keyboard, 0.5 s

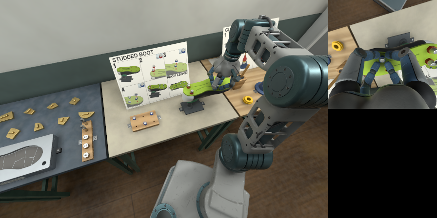R 267 503 464, 0 100 0, -75 0 66, 26, tips 0 -22 157, 23 0 157, 0 22 157, -23 0 157. Base. Head 25 57. Camera 1493, 0 84 54, 100 0 0

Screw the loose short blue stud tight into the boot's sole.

> q59 x1
